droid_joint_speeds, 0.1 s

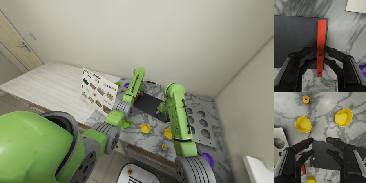R joints -25 -16 93 41 105 164 40, 458 -25 127, 0 0 -100, 0 100 0, 32, tips 18 -24 146, 18 24 147, -18 24 147, -18 -24 147. L joints 2 36 27 45 53 -138 -50, 647 220 56, -1 0 -100, 18 98 0, 14, tips 18 16 146, 18 -14 145, -18 -15 145, -18 15 145. Torso joints 705. Base. Head 21 46. Camera 110 30 693, 65 25 -72, 36 -93 0

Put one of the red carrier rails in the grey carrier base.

[0.00, 0.00, 0.00, 0.00, 0.00, 0.00, 0.00, 0.74, 0.000, 0.000, 0.000, 0.000, 0.000, 0.000, 0.000, 0.000, 0.000, 0.000, 0.000, 0.000, -0.01, 0.02, -0.07, 0.01, -0.07, 0.09, -0.05, 1.00, 0.000, 0.000, 0.000, 0.000, 0.000, 0.000, 0.000, 0.000, 0.000, 0.000, 0.000, 0.000, 0.000, 0.000, 0.000, 0.00, 0.00, 0.00]
